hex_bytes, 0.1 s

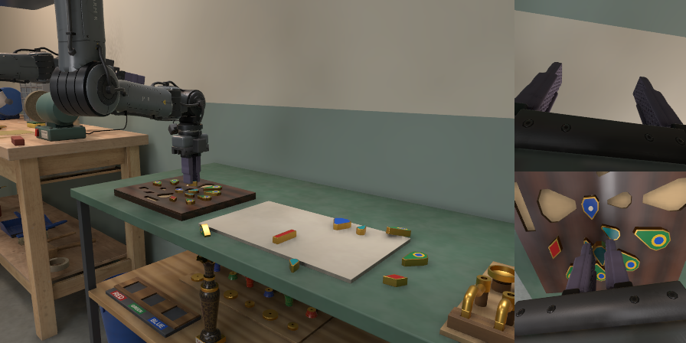R -182 256 1072, 0 100 0, 60 0 80, 17. L -419 -16 1362, 69 17 71, -71 -4 70, 94. Base. Camera 323, 0 21 98, 100 -1 0

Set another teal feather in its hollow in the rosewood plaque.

9307D280F8017FD90CFFF800800800800800800000800800800
